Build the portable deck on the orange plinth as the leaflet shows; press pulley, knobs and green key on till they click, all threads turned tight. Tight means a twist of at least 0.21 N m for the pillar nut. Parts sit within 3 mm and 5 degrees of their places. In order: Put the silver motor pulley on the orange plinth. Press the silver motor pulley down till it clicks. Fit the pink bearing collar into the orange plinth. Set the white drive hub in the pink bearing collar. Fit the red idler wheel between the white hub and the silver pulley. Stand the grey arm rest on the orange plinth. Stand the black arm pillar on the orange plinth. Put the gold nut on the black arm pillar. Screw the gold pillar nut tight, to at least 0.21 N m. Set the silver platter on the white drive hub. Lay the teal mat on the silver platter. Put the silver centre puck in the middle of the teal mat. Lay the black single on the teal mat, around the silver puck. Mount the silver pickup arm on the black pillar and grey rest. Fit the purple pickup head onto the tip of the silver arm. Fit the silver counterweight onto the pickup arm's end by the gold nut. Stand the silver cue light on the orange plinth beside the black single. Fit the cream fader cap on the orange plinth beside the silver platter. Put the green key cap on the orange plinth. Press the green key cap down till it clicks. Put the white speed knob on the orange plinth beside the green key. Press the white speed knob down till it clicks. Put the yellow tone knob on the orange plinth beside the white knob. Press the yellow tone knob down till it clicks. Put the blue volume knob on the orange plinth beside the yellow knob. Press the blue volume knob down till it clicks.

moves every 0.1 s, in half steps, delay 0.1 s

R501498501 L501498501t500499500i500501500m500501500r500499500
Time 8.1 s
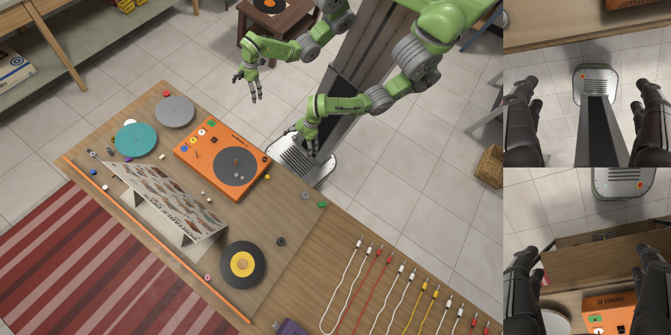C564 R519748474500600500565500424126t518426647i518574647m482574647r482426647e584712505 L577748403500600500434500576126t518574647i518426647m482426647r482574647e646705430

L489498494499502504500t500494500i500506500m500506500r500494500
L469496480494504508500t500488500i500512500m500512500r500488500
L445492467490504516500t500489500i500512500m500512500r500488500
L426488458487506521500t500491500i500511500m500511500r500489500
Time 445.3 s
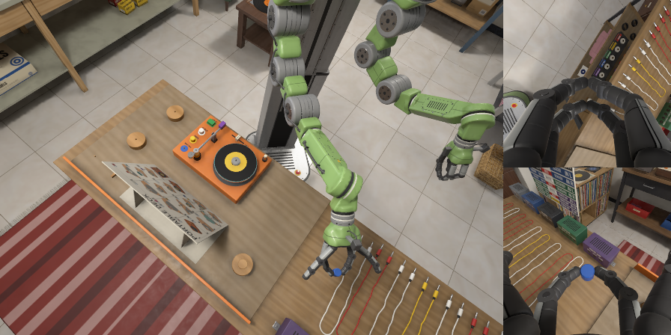C564 R578693267507557418400500492126t518402631i518604628m482517649r482483650e557676393 L701713353518591462491464407000t519507646i518494646m482493646r482506646e658694437

hold
R486500514501508487500
R479500527504514473500
R470498535506518466500
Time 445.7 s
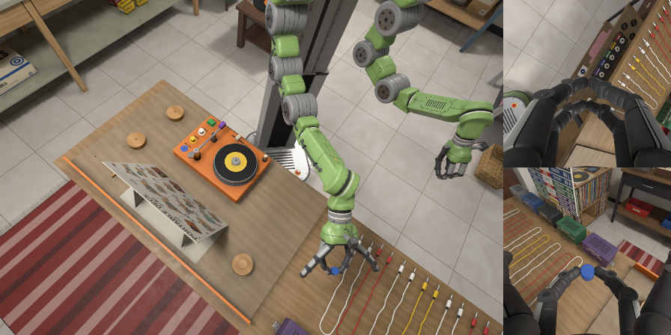C564 R576693269507557418400503494126t518402631i518604628m482517649r482483650e556677393 L699712353519591462490463407000t519507646i518494646m482493646r482506646e657694437

R466496537506520466500 Lm500504499
R465498538504520467500 L499496504
R466498537506520466500
R465500535507520467500
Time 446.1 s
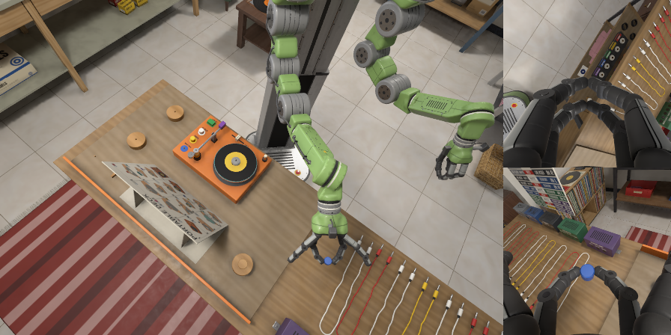C564 R570693276510558419404526507126t518402631i518604628m482517649r482483650e552683399 L700712353519591462491463407000t519507646i518494646m482493646r482506646e657694437

R465498533507518467500
R467500533507518467500
R469498534507520467500
R467498535507520467500
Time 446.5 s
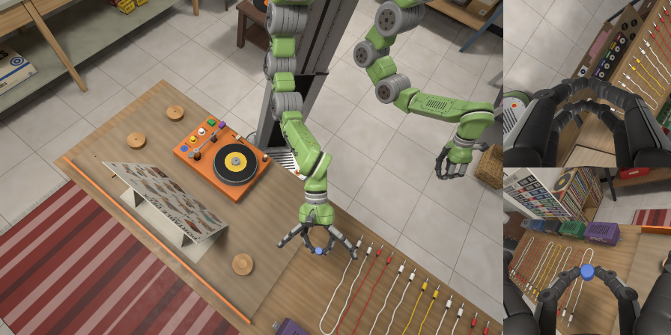C564 R563693282513559420415547521126t518402631i518604628m482517649r482483650e548687403 L700712353519591462490463407000t519507646i518494646m482493646r482506646e658694437

R465500535508520469500
R466498534508520469500
R467498535508520469500
R467498535507520467500
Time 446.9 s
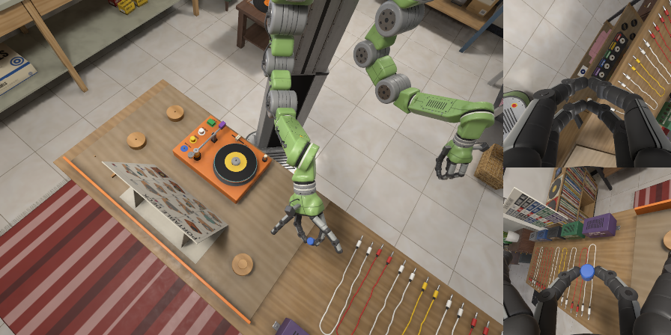C564 R557693289515560421432564536126t518402631i518604628m482517649r482483650e544690408 L700712353519591462490463407000t519507646i518494646m482493646r482506646e658694437

R466500534507520467500
R466500534508520469500
R467500535510518467500
R467498535510520467500
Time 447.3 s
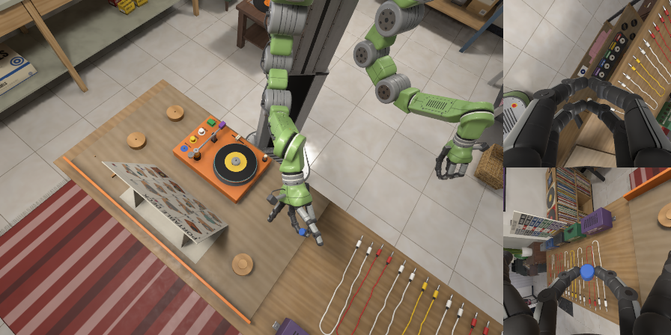C564 R550693296518560422454575547126t518402631i518604628m482517649r482483650e541694412 L700712353519591462490463407000t519507646i518494646m482493646r482506646e658694437

R467498533511520469500
R469500534511520469500
R467498535508520469500
R467498535510520470500
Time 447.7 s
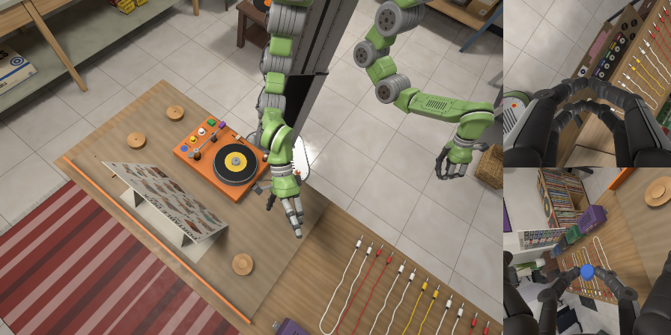C564 R543693304521561424482579559126t518402631i518604628m482517649r482483650e536704412 L700712353519591462490463407000t519507646i518494646m482493646r482506646e658694437

R466498534511520469500
R466500534511520469500 Lr500497498
R467498533511520469500
R472498531511518472500
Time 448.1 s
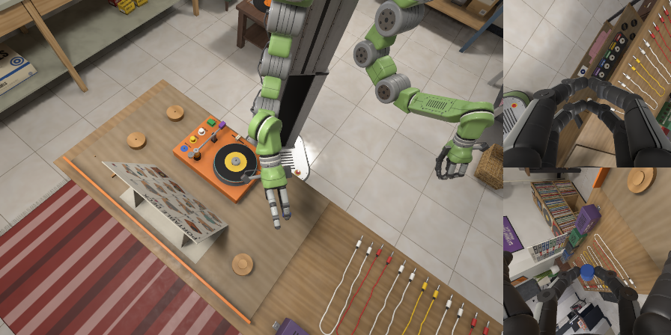C564 R537693310523561425506577564126t518402631i518604628m482517649r482483650e533708412 L700712353519591462490463407000t519507646i518494646m482493646r482506646e658694437

R480496525508512480500
hold
hold
hold
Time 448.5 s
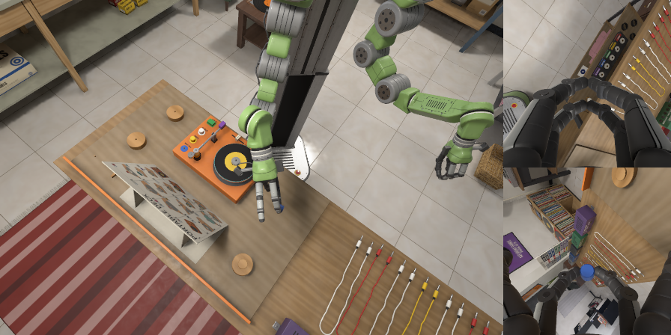C564 R533692314525562426522571567126t518402631i518604628m482517649r482483650e530710412 L700712353519591462490463407000t519507646i518494646m482494646r482507646e658694437

hold
R500498503
R504500504499498504500
R521510510496490513500
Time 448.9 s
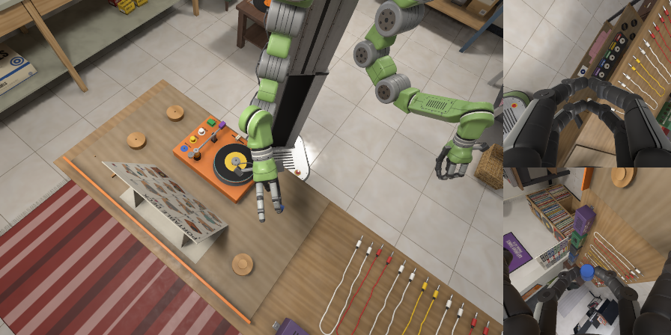C564 R533693314525562426522571567126t518402631i518604628m482517649r482483650e530710412 L700712353519591462490463407000t519507646i518494646m482494646r482507646e658694437

R540518514490482521500
R550524516489478525500
R552522516489478528500
R551524514489478528500
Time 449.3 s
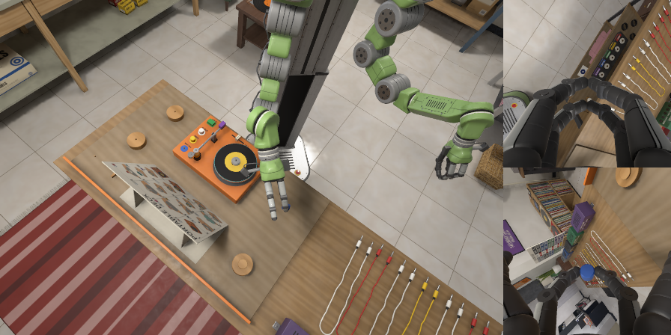C564 R539696316525562425506576565126t518402631i518604628m482517649r482483650e534713416 L700712353519591462490463407000t519507646i518494646m482494646r482507646e658694437

R550524516490478527500
R547524516490478527500
R547522516489476528500
R550524516489476528500
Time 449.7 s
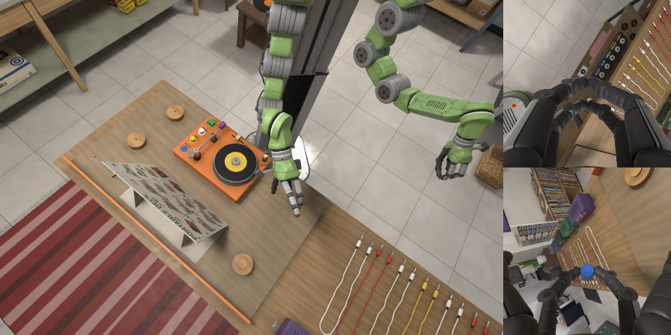C564 R550701319524561425480579558126t518402631i518604628m482517649r482483650e539716421 L700712353519591462490463407000t519507646i518494646m482494646r482507646e658693437

R550524516490478527500
R550524516489478525500
R550524516489478525500
R550524516489478528500
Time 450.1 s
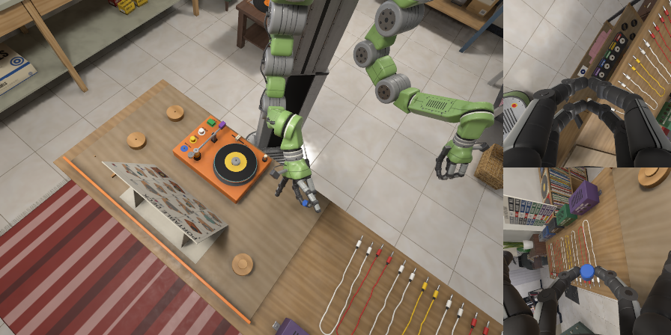C564 R560706321524560424456577547126t518402631i518604628m482517649r482483650e543719427 L700712353519591462490463407000t519507646i518494646m482494646r482507646e658693437

R550524516489478528500
R548524514489478528500
R548524514489478528500 Li500503498
R547524516489478528500
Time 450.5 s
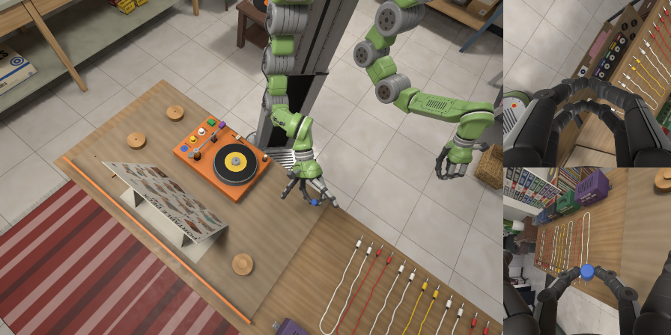C564 R570711324524559423435569532126t518402631i518604628m482517649r482483650e546721433 L700712353519591462490463407000t519507646i518494646m482494646r482507646e658693437

R548524517490478527500
R548524517490478527500
R550522516489478528500
R548524514489478528500
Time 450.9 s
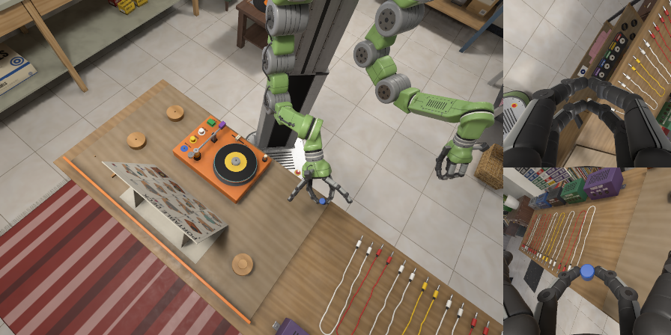C564 R581716327524559423418555517126t518402631i518604628m482517649r482483650e548723437 L700712353519591462490463407000t519507646i518494646m482494646r482507646e658693436

R548524514489478528500
R548524514489478528500
R548524517489478528500
R548524517490478527500
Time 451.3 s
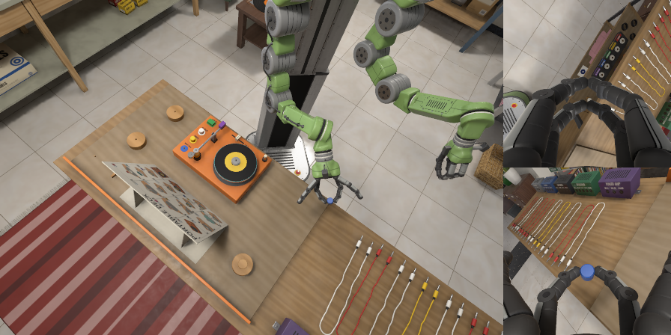C564 R592722330524557422406535497126t518402631i518604628m482517649r482483650e550724441 L700712353519591462491463407000t519507646i518494646m482494646r482507646e658693436

R547524516490480527500 Li500504499
R548522514489480528500
R548522514489478528500
R545522514490480527500
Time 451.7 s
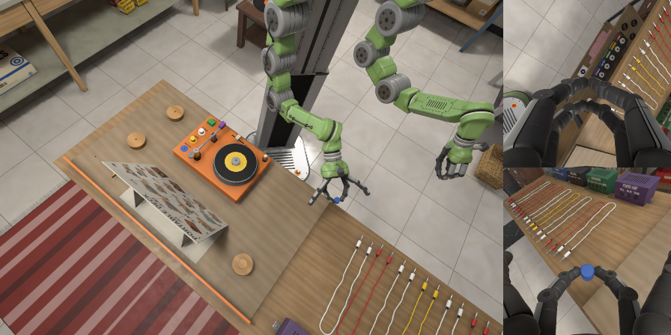C564 R602727332524557421403515481126t518402631i518604628m482517649r482483650e552724442 L700712353519591462491463407000t519507646i518494646m482494646r482507646e658693436

R538520513492484523500
R521510510496490513500
Re504506493
hold
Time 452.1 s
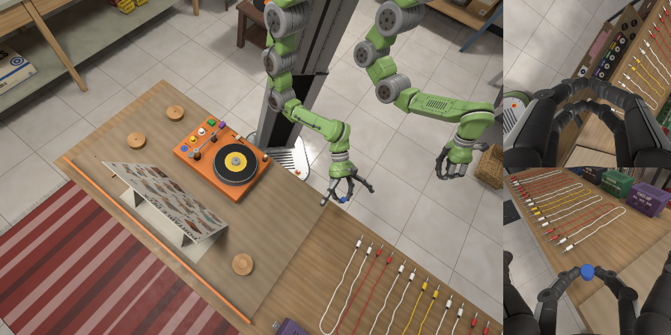C564 R609731334524556421404501472126t518402631i518604628m482517649r482483650e553724443 L700712353519591462491463407000t519507646i518494646m482494646r482507646e658693436

hold
R497500500500500500500
hold
L500498503
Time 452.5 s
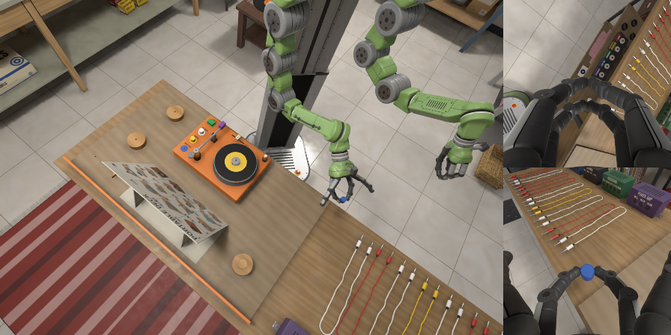C564 R609731334524556421404501471126t518402631i518604628m482517649r482483650e553724443 L700712353519591462490463407000t519507646i518494646m482494646r482507646e658693436

L501498504
hold
hold
hold
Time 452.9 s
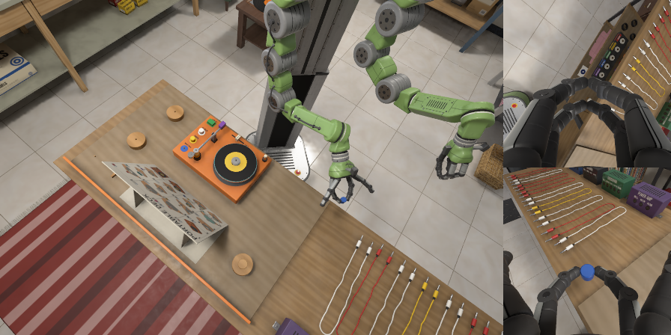C564 R609731334524556421404500471126t518402631i518604628m482517649r482483650e553724443 L700712353519591462491463407000t519507646i518494646m482494646r482507646e658693437

B500500498
B497496489
B492489473
B487482456
B483477443
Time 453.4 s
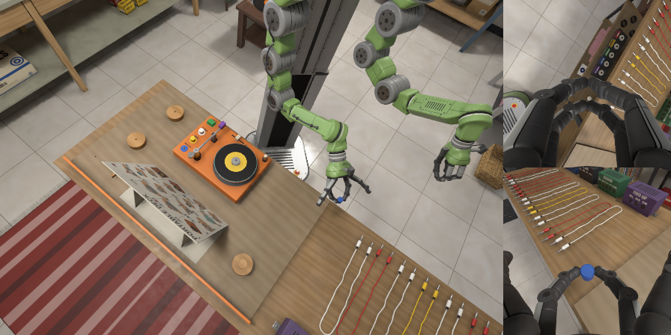C564 R603731334521557420403500475126t518402631i518604628m482517649r482483650e550724445 L696713350517591462488463408000t519507646i518494646m482494646r482507646e654694436

R487496507 L486492506 B480473433
B479471428
B479471428
B480474434
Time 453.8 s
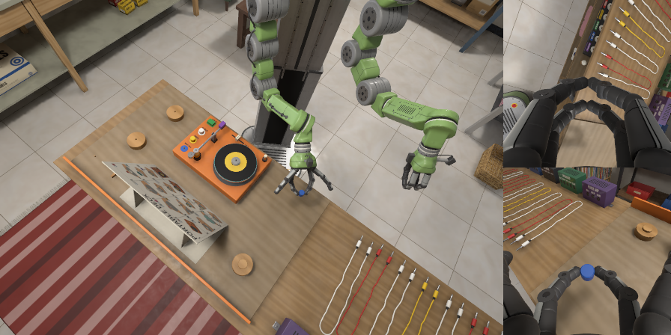C564 R563731341507556418400501492126t518402631i518604628m482517649r482483650e532724460 L657712341510591459471463412000t519507646i518494646m482494646r482507646e633693431

Lr500496499 B483478444
B488483457
B493490474
B497495487
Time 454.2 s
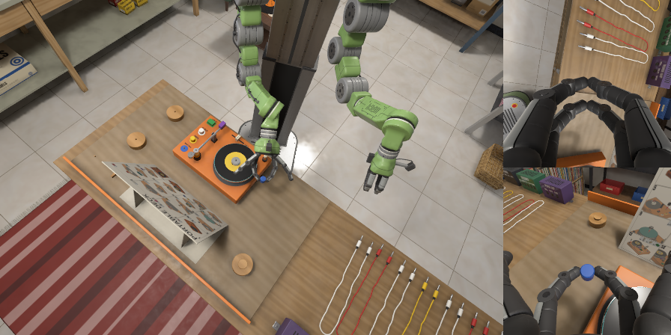C564 R531730354493556418400501509126t518402631i518604628m482517649r482483650e519724475 L623711338504591458457464417000t519507646i518494646m482494646r482507646e614693431

B499493486
B498486472
B496478455
B494471442
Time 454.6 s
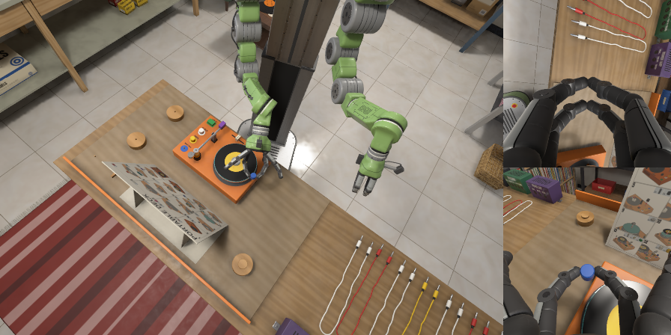C564 R522731357488557418401500514126t518402631i518604628m482517649r482483650e515724480 L613713336501591458453463420000t519507646i518494646m482494646r482507646e607693430

B492466432
B491463428
B492464429
B493468435
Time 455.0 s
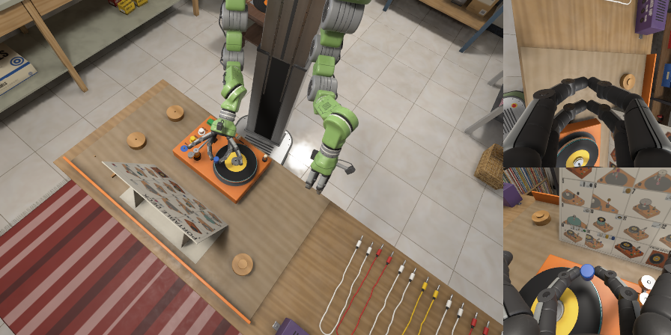C564 R477731379472556422406501534126t518402631i518604628m482517649r482483650e497724502 L562711340493591458437464432000t519507646i518494646m482494646r482507646e575693432

B494473444
B495480458
B497488476
hold
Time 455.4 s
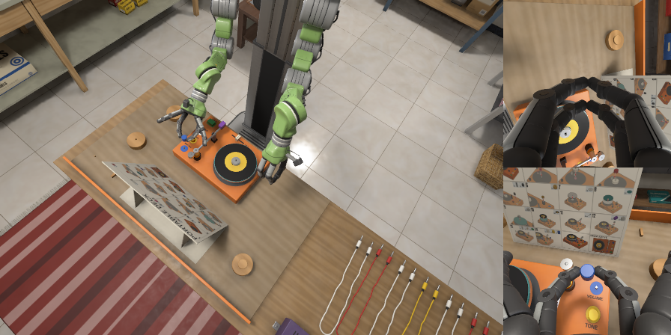C564 R453731397462556427412501547126t518402631i518604628m482517649r482483650e490724513 L532712347487591460428464441000t519507646i518494646m482494646r482507646e561693435

hold
hold
hold
hold
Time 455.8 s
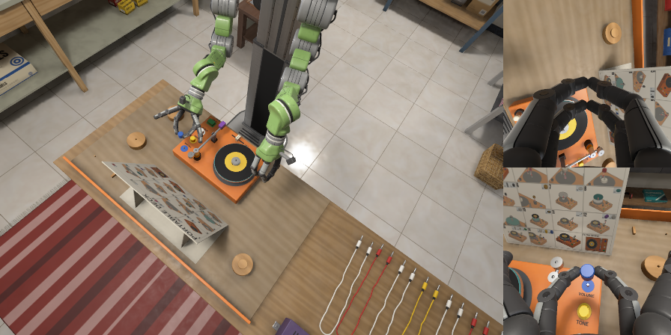C564 R452731399461556427412501548126t518402631i518604628m482517649r482483650e490724515 L530712347486591460427463442000t519507646i518494646m482494646r482507646e559693436

hold
hold
hold
hold
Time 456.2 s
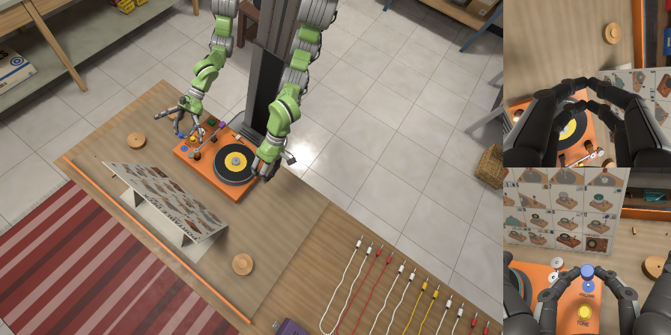C564 R451731399461556427412501548126t518402631i518604628m482517649r482483650e490724515 L529712347486591460427463442000t519507646i518494646m482494646r482507646e559693436

hold
R501522501
R500546503
R500564503
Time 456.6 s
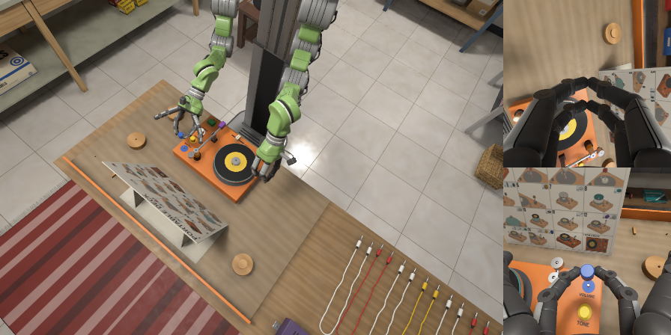C564 R452732398461556428412501548126t518402631i518604628m482517649r482483650e490724515 L530712347486591460427463442000t519507646i518494646m482494646r482507646e559693436

R500566503
R501560501
R501550501500500500500
R501528501
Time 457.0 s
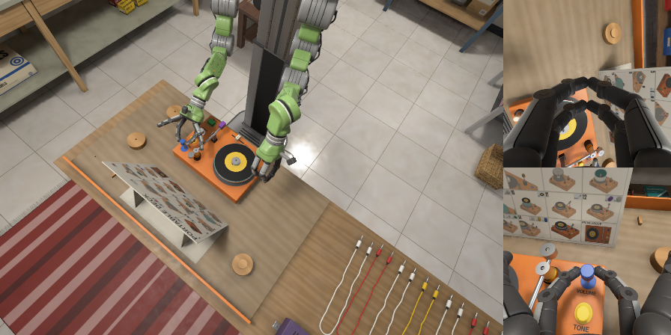C564 R452747398460557428412500548126t518402631i518604628m482517649r482483650e490725519 L530712347486591460427463442000t519507646i518494646m482494646r482507646e559693436

Lr500497498
hold
R500498503
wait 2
R500498500
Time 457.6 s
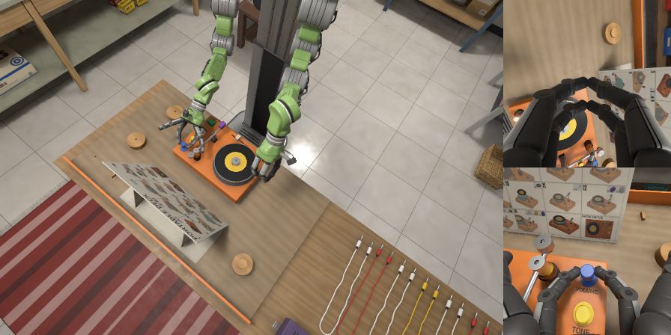C564 R452749398460557428412500548126t518402631i518604628m482517649r482483650e491725519 L530712347486591460427463442000t519507646i518494646m482494646r482507646e559693436

hold
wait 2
R500500503
R497504506
R497508506
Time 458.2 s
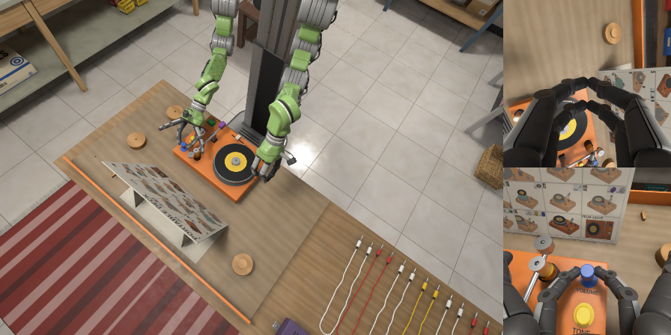C564 R452749398460557428412500548126t518402631i518604628m482517649r482483650e490725519 L530712347486591460427463442000t519507646i518494646m482494646r482507646e559693436

R497510506
R499510504 Lr500496499
R500508503
R500508503
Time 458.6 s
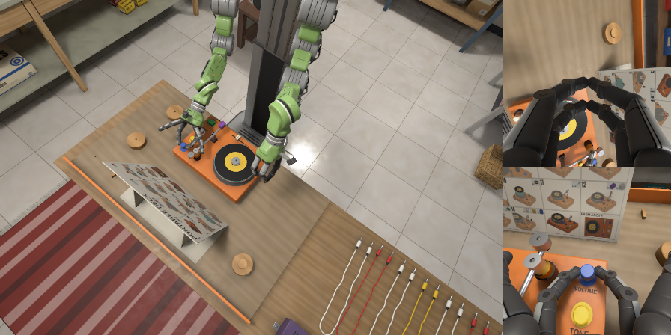C564 R451751398461557428412500548126t518402631i518604628m482517649r482483650e490725519 L530712347486591460427463442000t519507646i518494646m482494646r482507646e559693436

R500508503
R500510503
R500508503
R500506503
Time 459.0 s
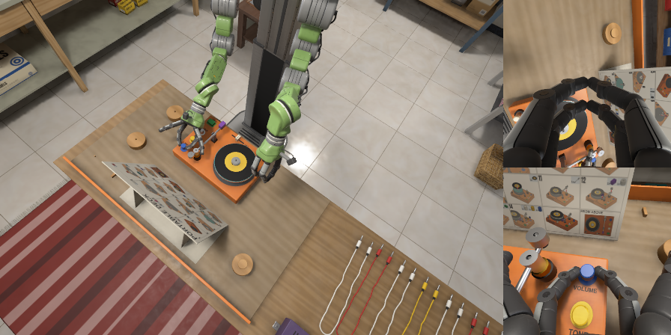C564 R451753398460557428412500548126t518402631i518604628m482517649r482483650e491725520 L530712347486591460427463442000t519507646i518494646m482494646r482507646e559693436

hold
hold
hold
Rm500507500r500492500
Rm500508500
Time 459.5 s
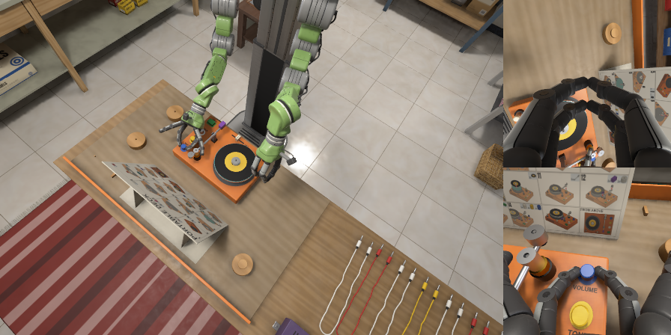C564 R451754398460557428412500548126t518402631i518604628m482517649r482483650e491725520 L530712347486591460427463442000t519507646i518494646m482494646r482507646e559693436

hold
Rm500506499r500495499
Rm500502498r500499498
hold
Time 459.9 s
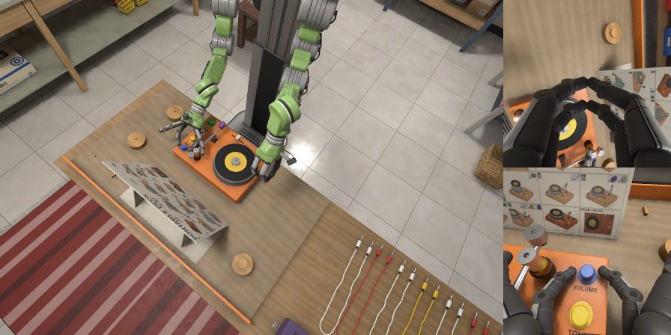C564 R451754398460557428412500548126t518402631i518604628m482524649r482475649e491725520 L530712347486591460427463442000t519507646i518494646m482494646r482507646e559693436

Rr500500498
Rm500500499
Rr500500499
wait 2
R500494503
R500488503
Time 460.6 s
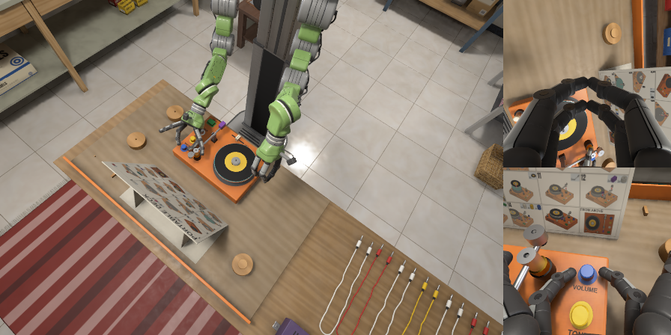C564 R451754398460557428412500548126t518402631i518604628m482524647r482476647e491725520 L530712347486591460427463442000t519507646i518494646m482494646r482507646e559693436

R500482503
R501480501
R500484500
R497490497
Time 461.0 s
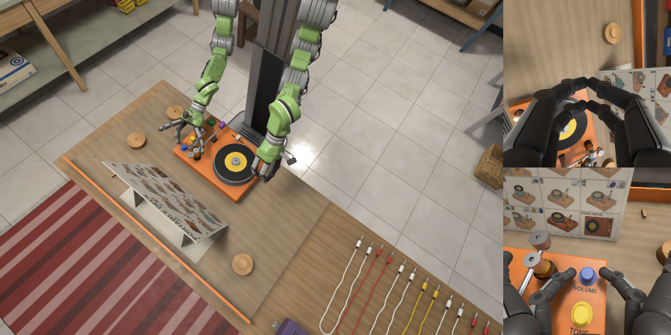C564 R452751398460557428412500548126t518402631i518604628m482524647r482476647e491725519 L530712347486591460427463442000t519507646i518494646m482494646r482507646e559693436

hold
hold
hold
Rm500492500r500508500
Rm500493501r500507501
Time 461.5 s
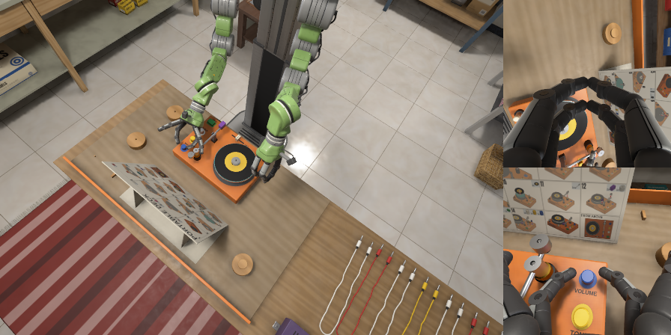C564 R451751398460557428412500548126t518402631i518604628m482524647r482476647e490725519 L530712347486591460427463442000t519507646i518494646m482494646r482507646e559693436

Rm500493500r500507500
Rm500492499r500508499
Rm500491499r500509499
Rm500491499r500509499
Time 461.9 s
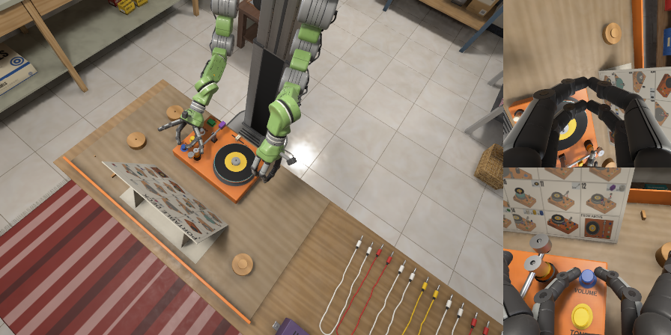C564 R451751398460557428412500548126t518402631i518604628m482517647r482484647e490725519 L530712347486591460427463442000t519507646i518494646m482494646r482507646e559693436

Rm500493499r500507499
Rm500495499
hold
hold
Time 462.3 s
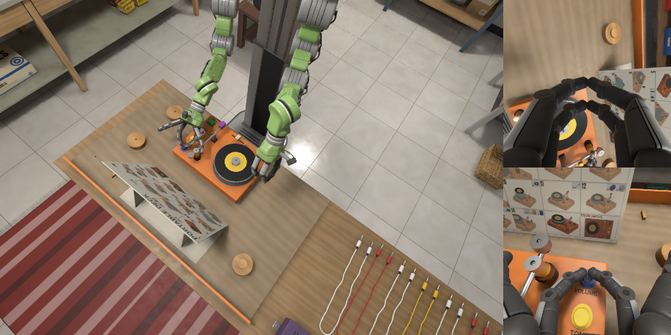C564 R451751398460557428412500548126t518402631i518604628m482507646r482493646e490725519 L530712347486591460427463442000t519507646i518494646m482494646r482507646e559693436

R500500503
R500502503
R500506503
R500508503
R500510503
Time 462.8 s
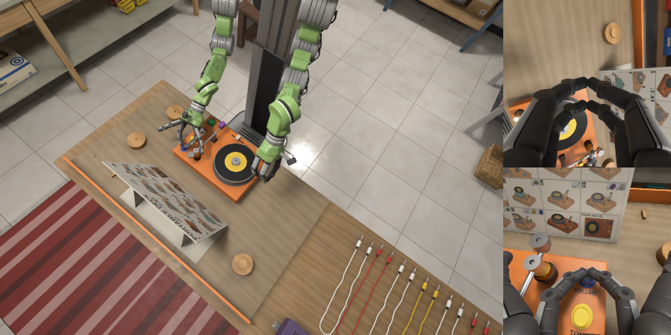C564 R451751398460557428412500548126t518402631i518604628m482507646r482493646e490725519 L530712347486591460427463442000t519507646i518494646m482494646r482507646e559693436

R500512503m500498499r500502499
R500514503m500497499r500503499
R500516503m500496498r500504499 Lm500503498
R501516504r500505499
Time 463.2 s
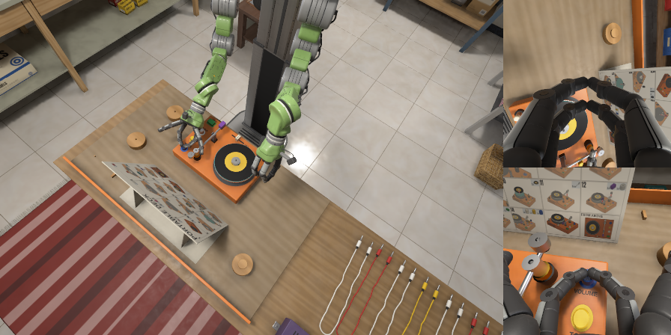C564 R451752398460556427412500548126t518402631i518604628m482507646r482493646e490725519 L530712347486591460427463442000t519507646i518494646m482494646r482507646e559693436

Rm500495498
R500514506m500494498r500506499
R499510504 Lm500503499
R499506504
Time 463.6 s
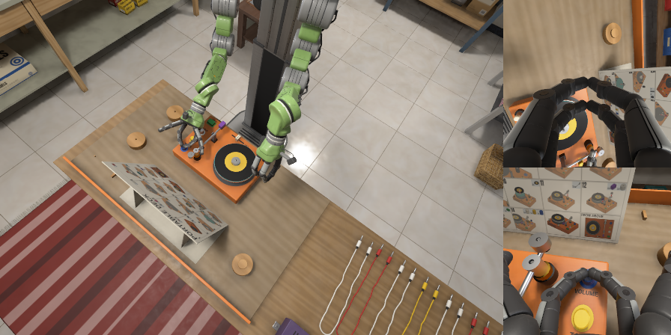C564 R451752398460556427412500548126t518402631i518604628m482508646r482494646e490725519 L530712347486591460427463442000t519507646i518494646m482493646r482506646e559693436

R499500504m500499500r500504499
R499496504
R499492504
R499488504
